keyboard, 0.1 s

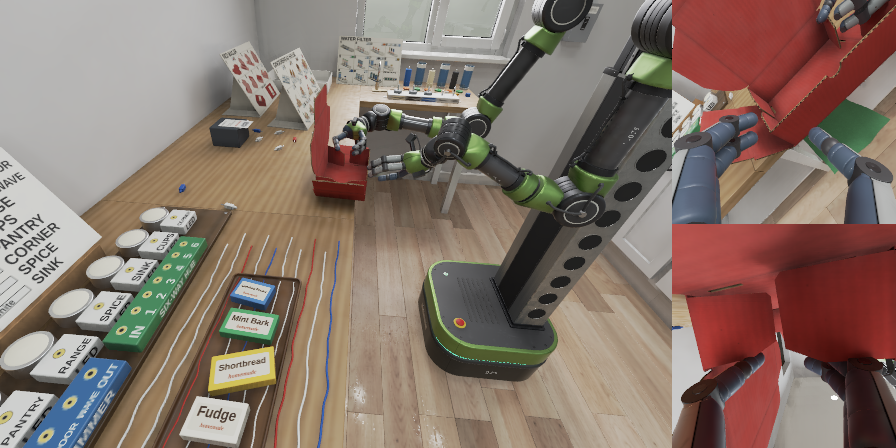R 53 431 974, -28 20 -94, 95 -5 -30, 42, tips 0 -30 145, 12 28 147, -12 29 147. L 139 422 781, -83 49 25, 54 63 56, 55, tips 0 36 145, 12 -37 146, -12 -36 146. Base. Camera 506, 2 62 79, 100 -4 0

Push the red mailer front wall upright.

R> z2 L> f5 s22 i6 q2 x9
